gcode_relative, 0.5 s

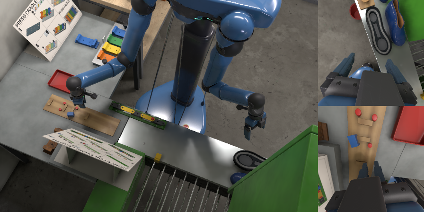R 493 -357 81, 0 0 -100, -87 -49 0, 21. L 195 511 195, 13 35 -93, 93 -36 0, 94. Base. Camera 930 333 1589, -39 -20 -90, -51 86 4

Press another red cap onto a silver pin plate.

T1 G91 G1 X13.1 Y-33.3 Z-12.9 A-0.2 B-0.3 C1.7 S20.8
